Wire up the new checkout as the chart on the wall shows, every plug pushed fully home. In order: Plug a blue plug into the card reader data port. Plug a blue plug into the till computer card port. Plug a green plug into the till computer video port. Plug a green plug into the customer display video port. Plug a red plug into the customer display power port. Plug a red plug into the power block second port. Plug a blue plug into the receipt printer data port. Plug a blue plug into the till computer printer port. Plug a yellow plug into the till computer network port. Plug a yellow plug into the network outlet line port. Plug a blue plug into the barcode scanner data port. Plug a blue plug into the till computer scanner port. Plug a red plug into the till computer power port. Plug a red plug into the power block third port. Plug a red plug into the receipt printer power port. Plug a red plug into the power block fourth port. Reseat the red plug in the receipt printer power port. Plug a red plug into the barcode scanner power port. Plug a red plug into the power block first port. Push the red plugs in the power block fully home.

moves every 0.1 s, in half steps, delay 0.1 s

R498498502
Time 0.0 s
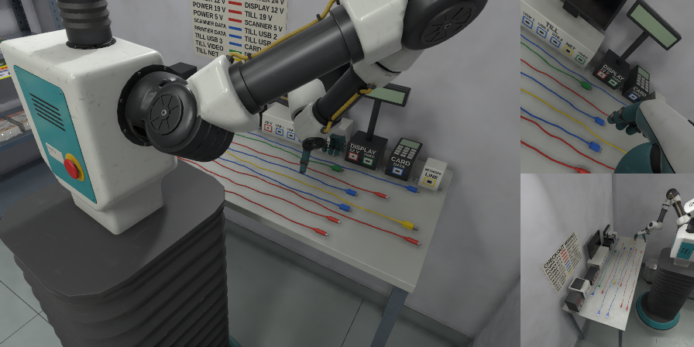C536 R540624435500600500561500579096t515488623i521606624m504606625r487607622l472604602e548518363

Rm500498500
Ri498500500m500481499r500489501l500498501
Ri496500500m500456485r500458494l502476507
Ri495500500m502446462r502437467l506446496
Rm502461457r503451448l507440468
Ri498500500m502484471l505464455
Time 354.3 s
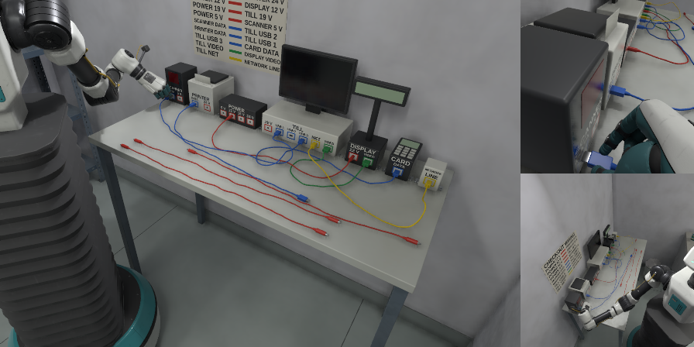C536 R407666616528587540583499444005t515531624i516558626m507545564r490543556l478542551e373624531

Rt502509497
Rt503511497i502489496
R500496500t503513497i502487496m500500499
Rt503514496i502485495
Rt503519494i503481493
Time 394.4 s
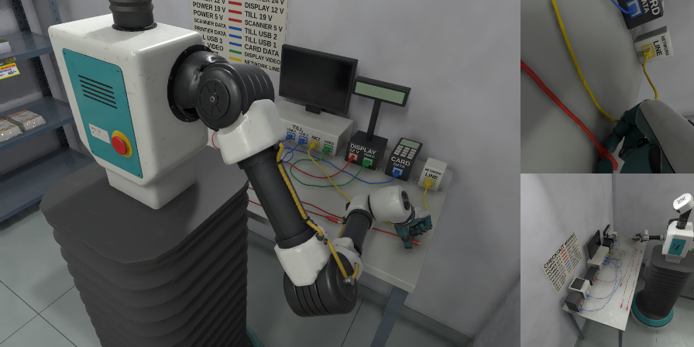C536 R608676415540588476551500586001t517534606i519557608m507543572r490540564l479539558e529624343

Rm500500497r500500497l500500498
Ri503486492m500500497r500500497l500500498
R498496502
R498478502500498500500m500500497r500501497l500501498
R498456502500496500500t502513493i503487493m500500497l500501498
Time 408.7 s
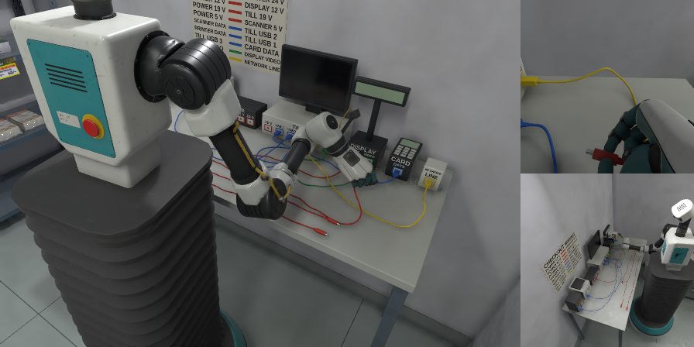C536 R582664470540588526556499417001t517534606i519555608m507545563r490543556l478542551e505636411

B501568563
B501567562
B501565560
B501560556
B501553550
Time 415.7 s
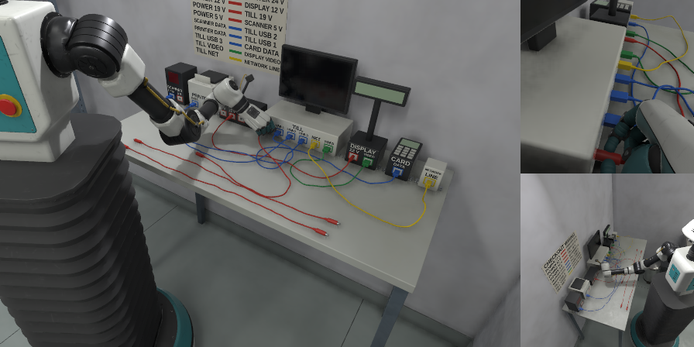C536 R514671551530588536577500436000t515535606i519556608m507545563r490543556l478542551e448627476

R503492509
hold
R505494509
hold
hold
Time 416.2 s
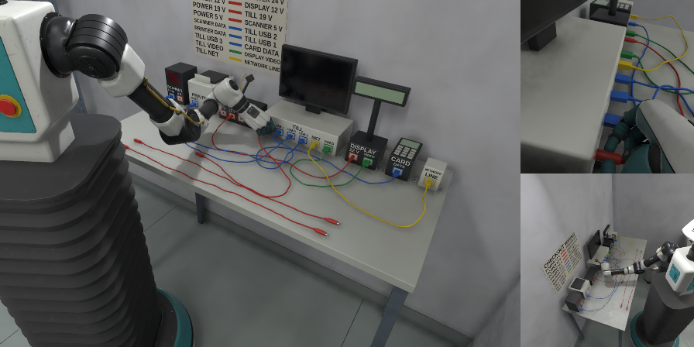C536 R514671551530588536577500436000t515535606i519556608m507545563r490543556l478542551e448626476

R500496502
R497496495t504514492i503486491
R497496495t501505498i501495498
Rt499499500i500501500
R496496497t499497501i499503500
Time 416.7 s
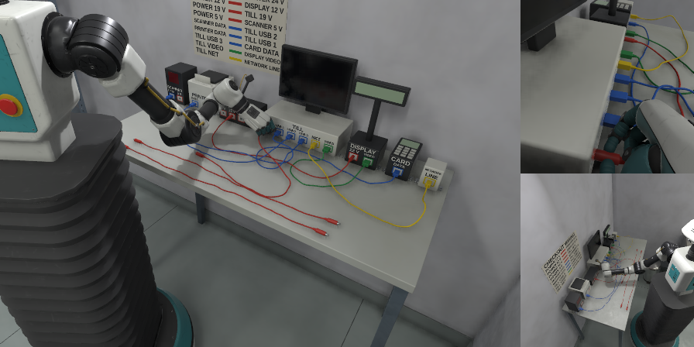C536 R514671551530588536577500437001t515535606i519556608m507545563r490543556l478542551e448627475

Rt499495501i499505500
Rt501492500i499509499m500499505r500498504l500499504
Rt502497499i499507499m500498507r500499504l500499503
Ri500503499m500498507r500498507l501498506
Rt502502500i500501501m500500506l500500503
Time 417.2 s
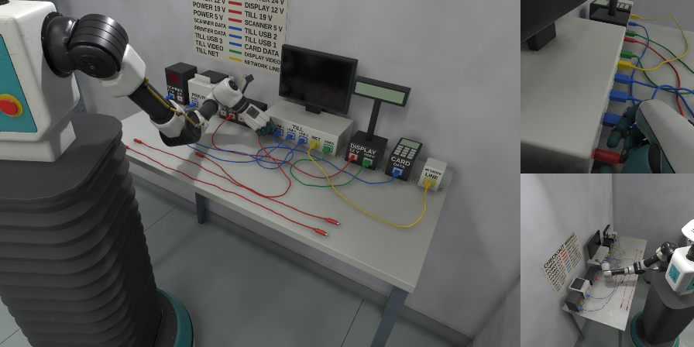C536 R514671551530588536577500437010t516528606i518564607m507543569r490541561l478540555e448627475

Ri500501501m500500504r500500503l500500503
R499494496r500500502l500500502
R495476491m500500501r500500502
R490458486500498500500t500498500i499504501m500500501
R476448475500488500500i499503500r500500501l501500501
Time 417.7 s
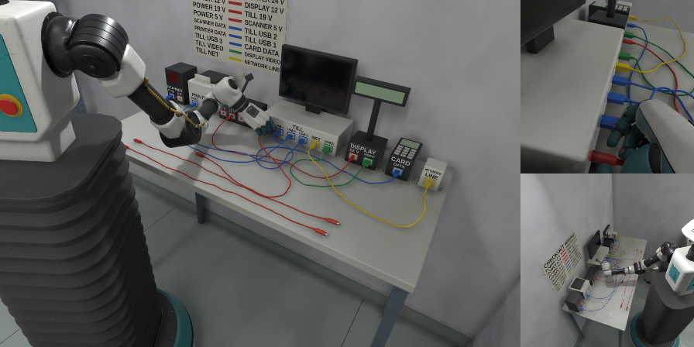C536 R513667549530588536577500437010t517529607i518566608m507543574r490540565l478540559e449628473

R464452465500478500500i500501500r500500501
R454462461500468500500l501499501
R451472465500464500500
R451480467500460500500
R453482467500460500500
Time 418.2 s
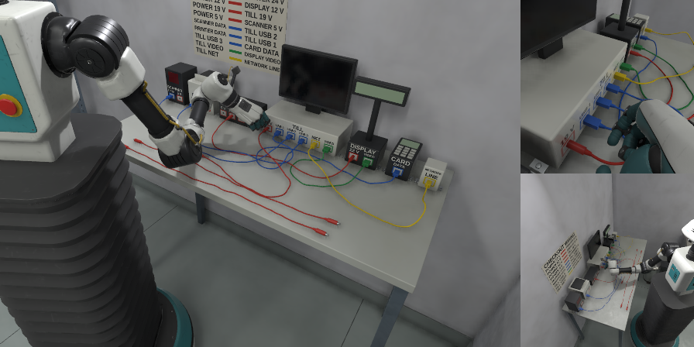C536 R502659541519588543592500460013t517527607i518567608m507543574r490540566l479539560e451635454

R451484467500460500500
R451488469500460500500
R449492467500458500500
R451494467500458500500
R449496467500458500500
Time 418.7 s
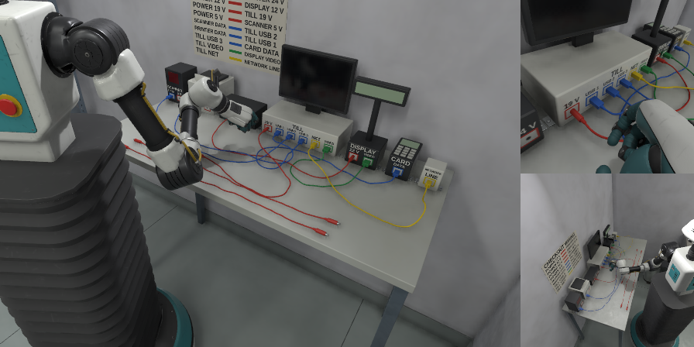C536 R490656534505588547600499491013t517527607i518567608m507543574r490540566l479539560e453636438

R451496469500460500500
R449498469500460502500
R448498471500460502500
R449500469500458500500
R448498471500458500500
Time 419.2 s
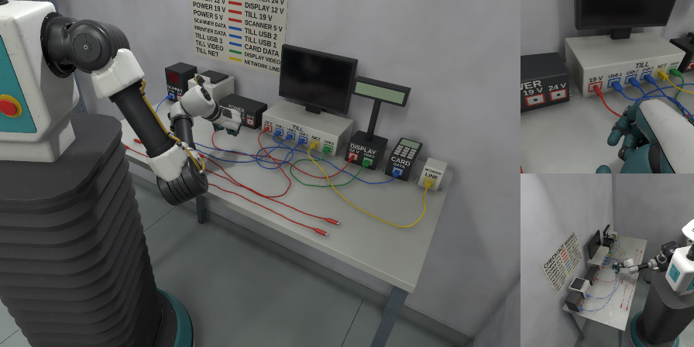C536 R477656526488588545596500527013t517527607i518567608m507543574r490540566l479539560e459631420

R450500471500460500500
R448504471500460502500
R450508471500460502500
R450510473500460500500
R450514473500458500500
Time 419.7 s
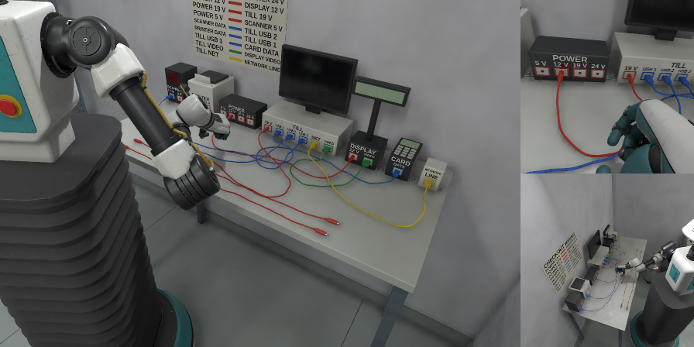C536 R463658517472588537579500562013t517527607i518567608m507543574r490540566l479539560e468619403

R450516475500458500500
R452518475500460500500
R454518476500462502500
R470510487500476502500
R487502496
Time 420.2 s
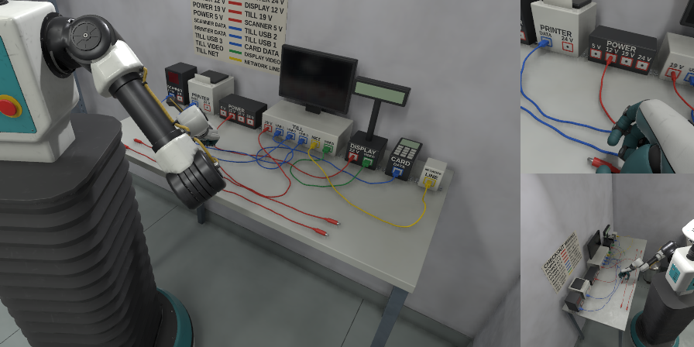C536 R452662510461588526556500583013t517527607i518567608m507543574r490540566l479539560e471613398

hold
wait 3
R497500504
R497502506
hold
R495500505
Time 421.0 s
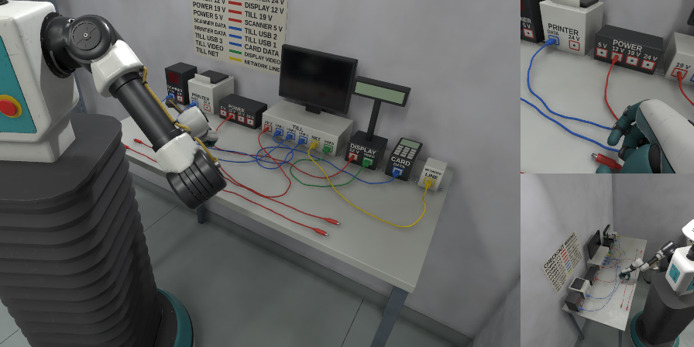C536 R452663510461588526555500584013t517527607i518567608m507543574r490540566l479539560e471613398

hold
R497498504
hold
R503512505
R514538513500506498500
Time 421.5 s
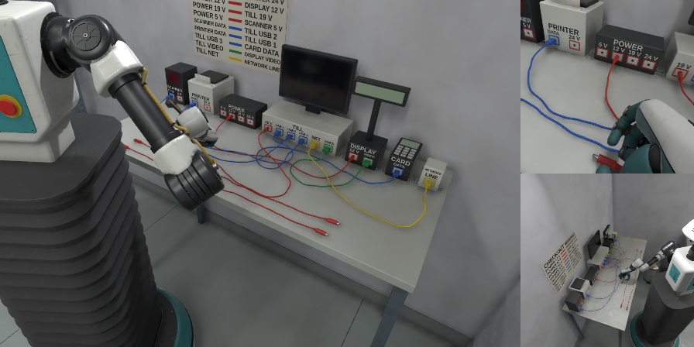C536 R451663510461588526555500584013t517527607i518567608m507543574r490540566l479539560e470614398

R519556518500510500500
R514550515500508500500
R504536511498504500500
R499528508
R495520505500502500500t500505500i500495500
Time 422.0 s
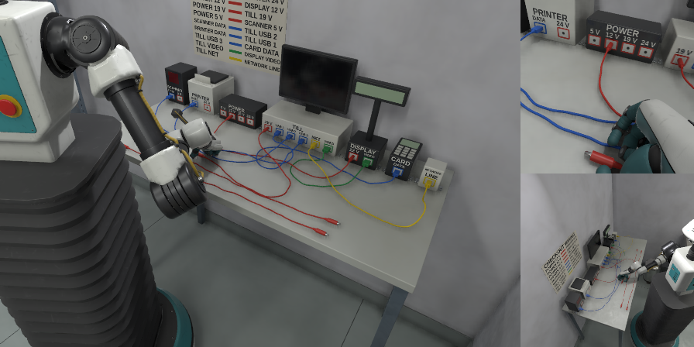C536 R455674513462588527559500581013t517527607i518567608m507543574r490540566l479539560e459624400

R495512503
R498506502i500495500
R498506500t500502500i501495500
Ri500500501
Rt500502499i500501500
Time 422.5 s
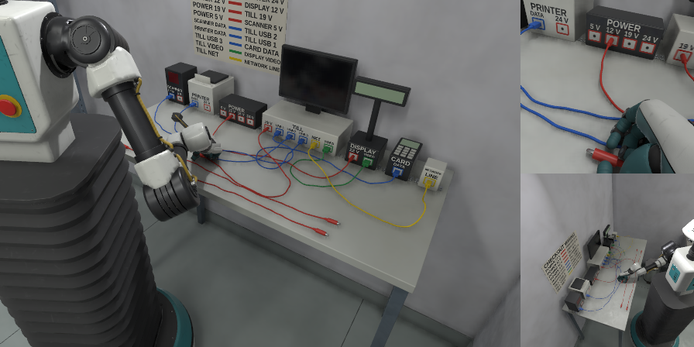C536 R455676514462588529559499580004t517533607i518561607m507543574r490540566l479539560e457625400

Rt500503500
Rt500503500
Rt500503500
hold
Rt500502500i499501501
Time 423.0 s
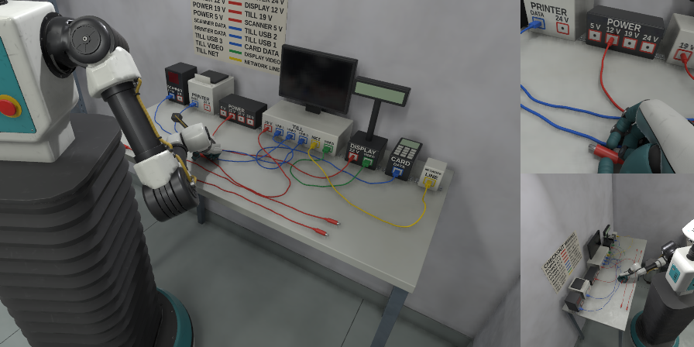C536 R455676514462588529560499580001t517536606i518562607m507543574r490540566l479539560e457625400

hold
Rt500499499i500499501
Rt501504496i501494498m500500498r500500498l500500498
Rt502509494i502490496m500500497r500500497l500500497
Rt502511494i502489495m500500497r500500497
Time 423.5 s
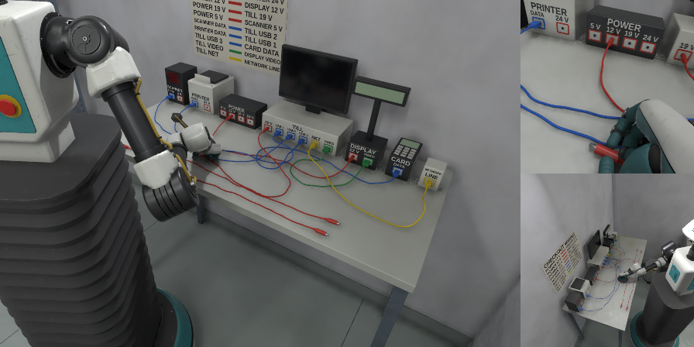C536 R455677514462588529560499580000t518537605i518561606m507543574r490540566l479539559e457625400

R498500500m500500497r500500497l501500497
R498482500t501511494m500500497r500500497
R500460502498502500500i501489495m500500497r500500497l501501498
R517448509500512500500t501510494m500500497r500500497l500500498
R534452514500526502500t501506497i501493497m500500497l500500498
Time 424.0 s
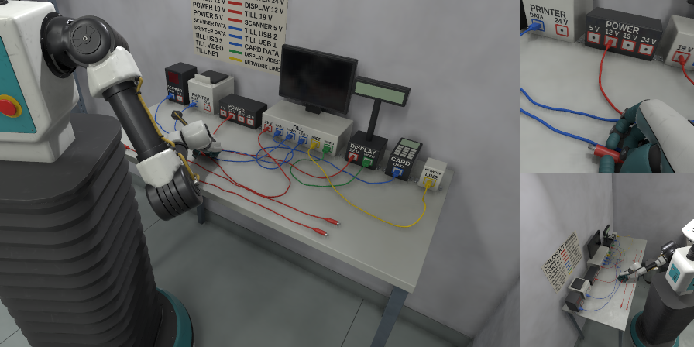C536 R455672514463588528561500579000t517538605i518560607m507543568r490540560l479539555e462622400

R546462518499534504500t501504498i501495498m500500497r500501497l500500498
R549466523499538504500t501505497m500500497l500501498
R551470523500538502500m500501498
R551472521500538502500r499501499l500501499
R553474520500538502500i501494497m500501499l500501499
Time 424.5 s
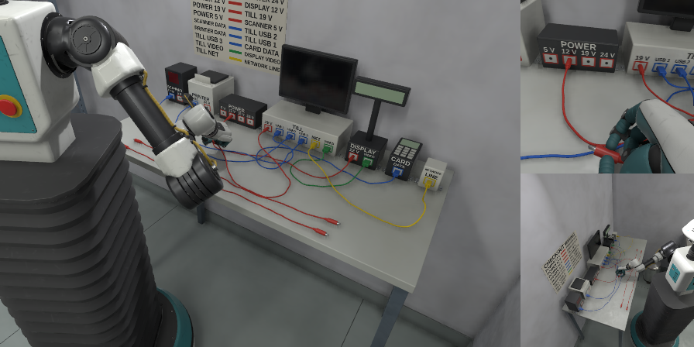C536 R468663518470587539582502558000t518538605i518560607m507544564r490541557l479540552e471618406

R554478516500540502500t501506497m500501499r500501499
R555482512500540502500r500502499l500501500
R555486508499538504500t501508496i502492496l500501500
R558488506499538504500t501505498i501495498
R558490504500538502500
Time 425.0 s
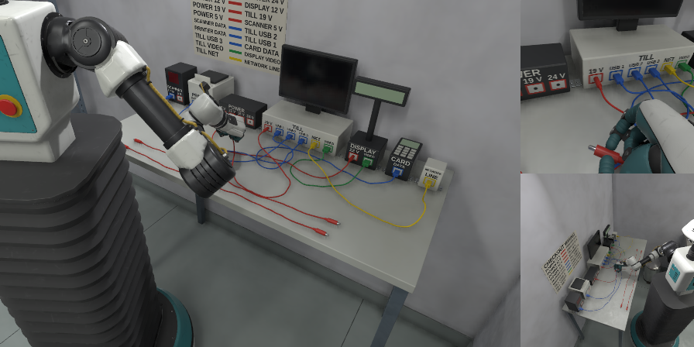C536 R483659521482587547596506527000t518538606i519560607m507545563r490543556l478542551e478615413

R559494500498538502500
R560496496498538502500i501494497
R560498496500538502500
R560498496500540502500
R558498496499538504500
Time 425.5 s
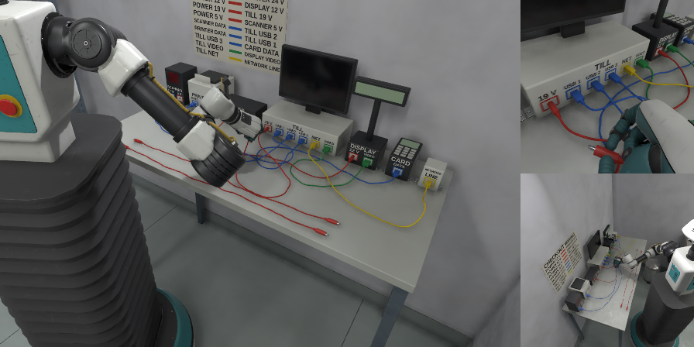C536 R498658521495587550600508496000t518538606i518559607m507545563r490543556l478542551e481613417

R558498494499538504500
R555502487500538502500
R551506478498538502500
R546510470498538502500
R541514463500540502500
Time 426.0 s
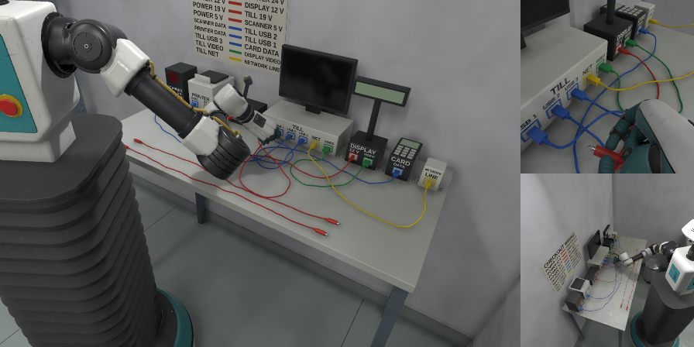C536 R513659518509587549592511464000t518538606i519559607m507545563r490543556l478542551e483612423

R538518460500540502500
R536518460499538504500
R523510472500524502500
hold
R498498500
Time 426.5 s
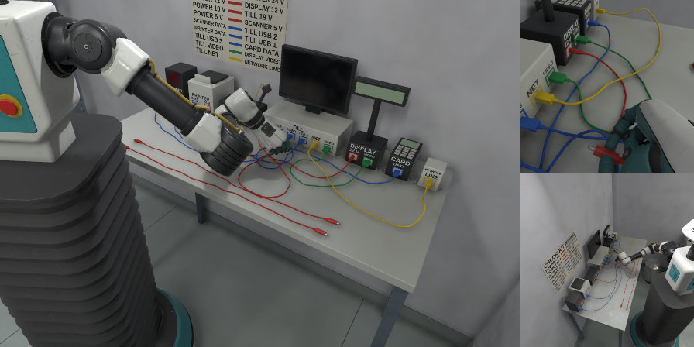C536 R524663508521587544576513437000t518538606i519559607m507545563r490543556l478542551e485611424

hold
hold
hold
B502503502
B508511508
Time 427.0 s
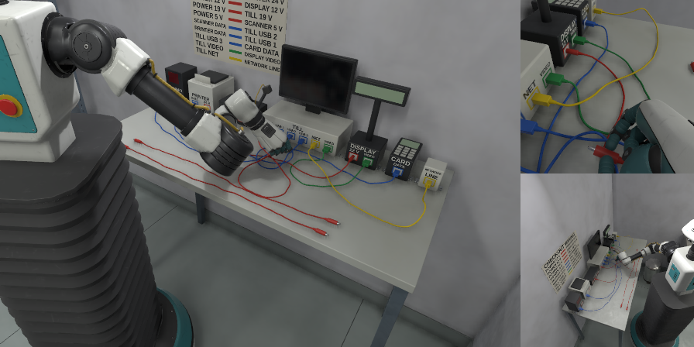C536 R524664508522587544576513437000t518538606i519559607m507545563r490543556l478542551e485611424

B517523518
B525535527
B530543533
B532547535
B531546534
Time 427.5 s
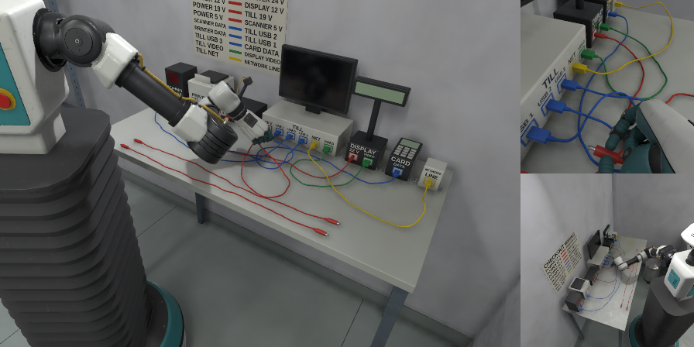C536 R500663533518587545582513444000t518538606i519559607m507545563r490543556l478542551e466612449

B528539530
B521530523
B512517513
hold
hold
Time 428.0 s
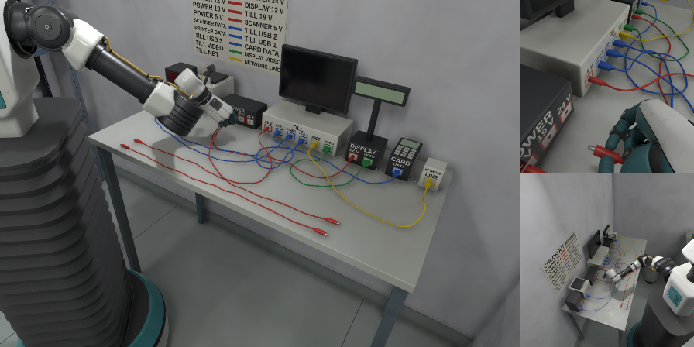C536 R476664555515587546586512450000t518538606i519559607m507545563r490543556l478542551e453610464

hold
hold
hold
hold
hold
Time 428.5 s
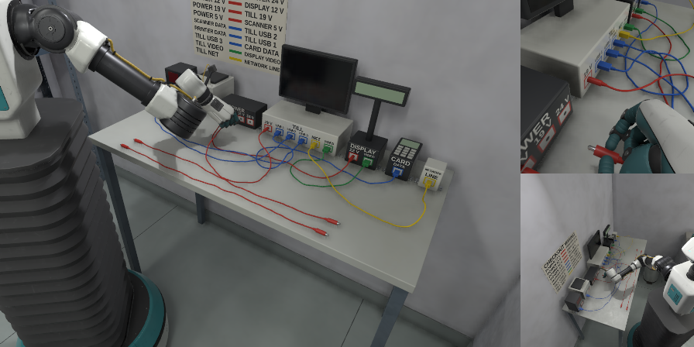C536 R477664553514587547586513450000t518538606i519559607m507545563r490543556l478542551e452611464

hold
hold
hold
hold
R510510522498502500500
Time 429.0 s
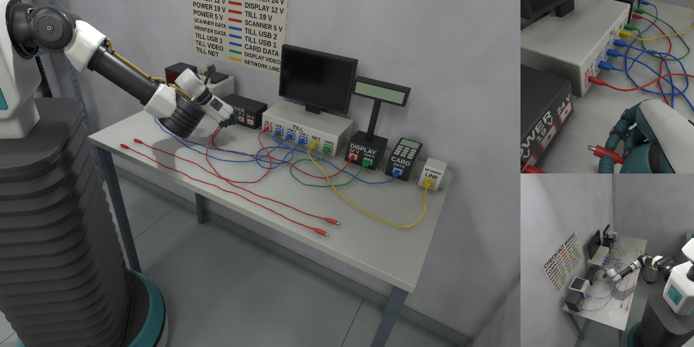C536 R477664554514587547586513450000t518538606i519559607m507545563r490543556l478542551e452611464

R525524543496502501500
R528530550t500506497
R525524541498502502500t500508496i501493497
R519516532t501509495i501491496
R512510522t502511494i502490494
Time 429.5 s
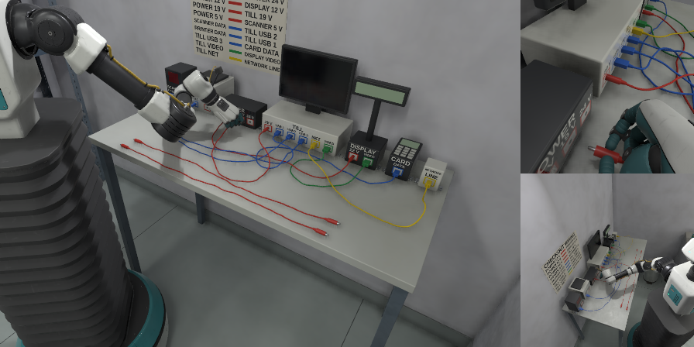C536 R482669562513589544585513449000t517538606i518559608m507545563r490543556l478542551e444620473

R504502511t502509495i502491495
R500498502t501505497i501495497
R498496500
hold
hold
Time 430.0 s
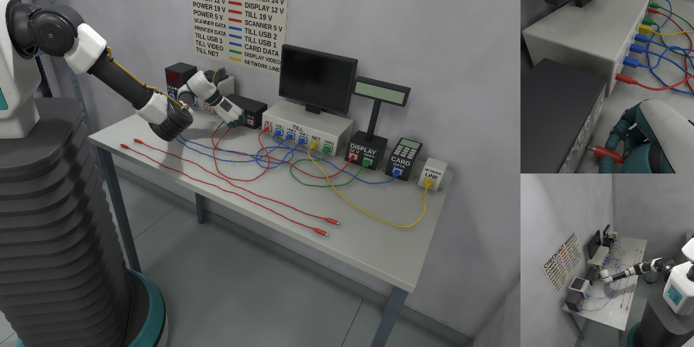C536 R484671565514589544585513449000t518538606i518559608m507545563r490543556l478542551e441621477

hold
hold
R498494498
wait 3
R500498502500502500500
R501498504498504500500
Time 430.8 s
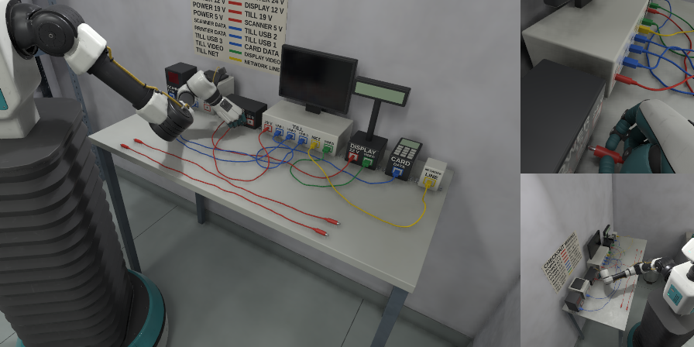C536 R484671565514589544585513449000t518538606i518559608m507545563r490543556l478542551e441621477

R503498507
R503498507
R503496507
R501496506
hold
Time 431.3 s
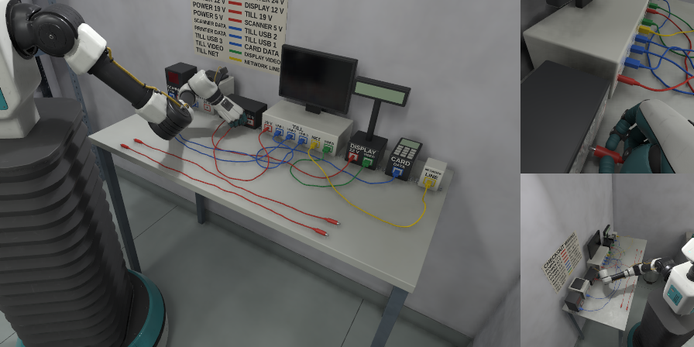C536 R485671567514589543584512447000t517538606i518559608m507545563r490543556l478542551e440622480

Rt501507497i501493497
Rt502508496i502492496
Rt502510495i502491495
R500496502t502511494i502489494
R499496504502502498500t503516490i503485490
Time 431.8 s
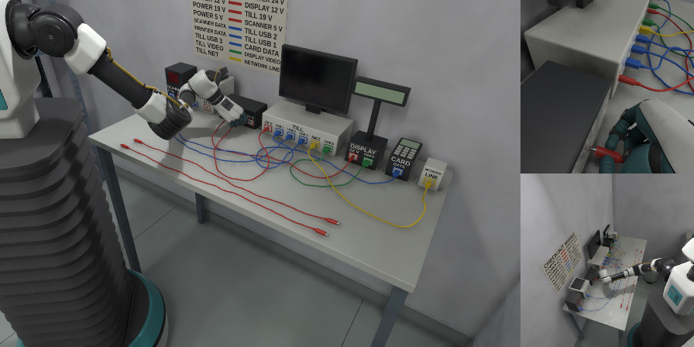C536 R485671567514589543584512447000t517538606i519559608m507545563r490543556l478542551e440622480

R499498504505508497500t503517490i503484490
R499498506505510497500
R501498506502508498500
R503494509500506500500i503483489
R506492511
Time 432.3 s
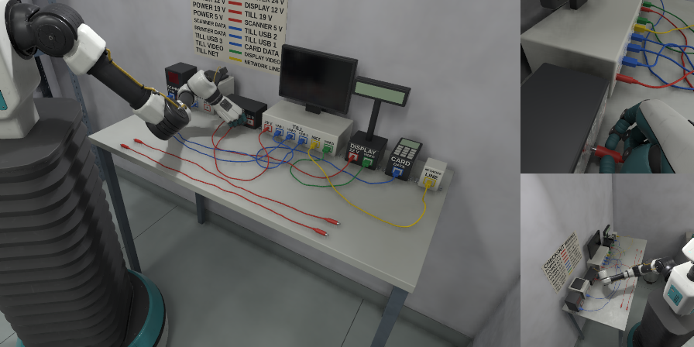C536 R485671567518588544581512443000t517538606i519559608m507545563r490543556l478542551e438623482

R506490511
R506492511
R504496511
R502502511
R502504511
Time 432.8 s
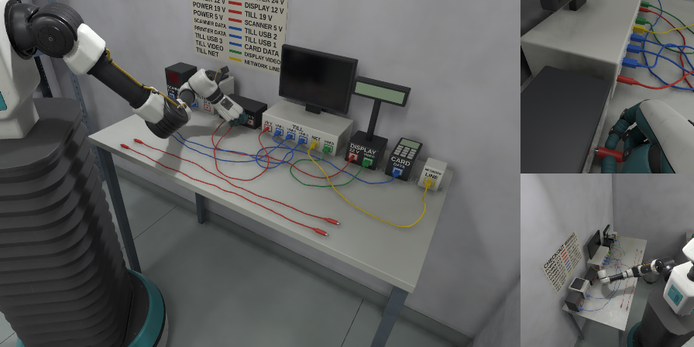C536 R486671568518588544580512442000t515539605i519560608m507545563r490543556l478542551e437623484

R503504509
R503498509
R505494509
R504490511
hold
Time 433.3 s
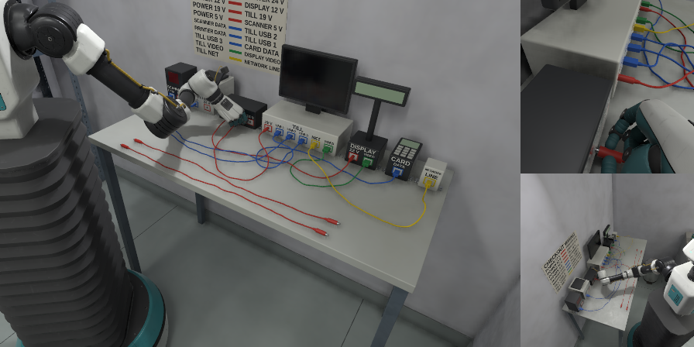C536 R486671569518588544580512442000t515539605i519560608m507545563r490543556l478542551e437623484

R504494511
R504500511
R504502511
R504502511t507516491
R504500511
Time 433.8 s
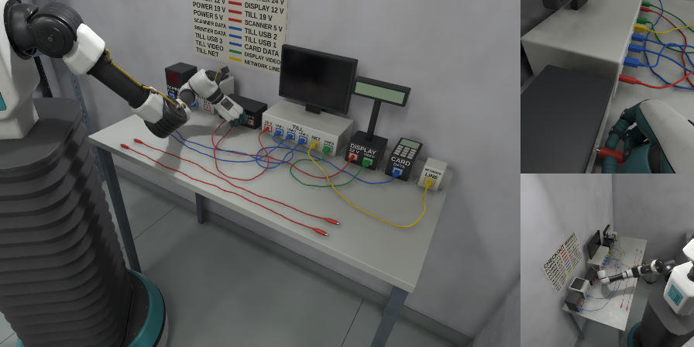C536 R486671569519588544580512442000t515539605i519560608m507545563r490543556l478542551e436623485

R504494511
R506492511
R506494511
R505496509
hold
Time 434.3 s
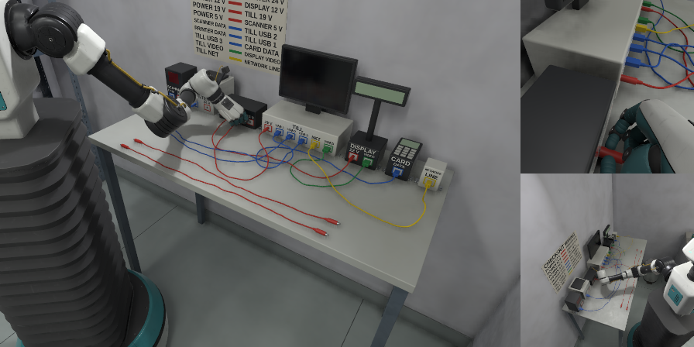C536 R487671570518588544580513442000t516538605i519559607m507545563r490543556l478542551e436623485

hold
R500496502
R496496497t504513493i502487492
Rt501504498i500495498
R496496497t499499500i500501500
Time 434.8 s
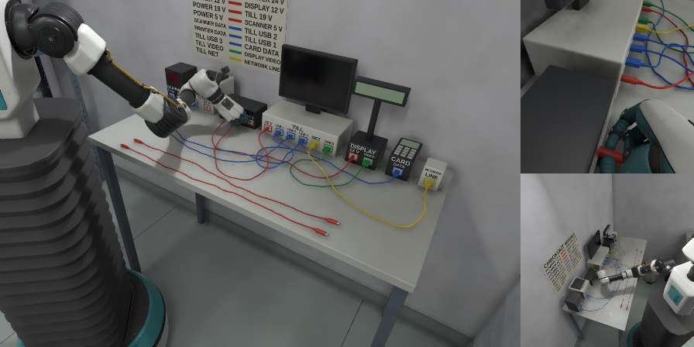C536 R487671569518588544580513442000t517538606i519559608m507545563r490543556l478542551e437623485

Rt499497500i500503500
Rt500495501i500505500
Rt500496500
Rt500496501
hold
